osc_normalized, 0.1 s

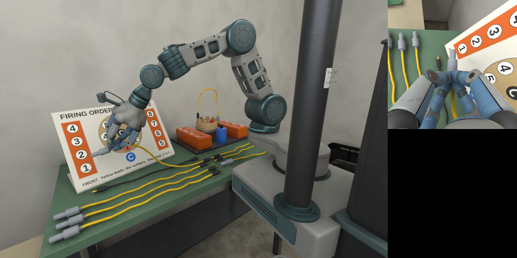R 327 538 162, 22 56 -80, 82 -55 -16, 0, tips 0 -7 159, 9 0 159, 0 12 158, -13 0 159. Base. Camera -284 476 355, 90 -33 -27, -36 -93 -5

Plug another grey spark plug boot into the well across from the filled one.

[0.109, -0.132, 0.063, -0.121, -0.085, -0.090, 1.00, 0.000, 0.000, 0.000, -0.006, 0.000, -0.009, 0.000, -0.003, -0.009, 0.006, 0.000, -0.009, 0.000, 0.000, 0.000]
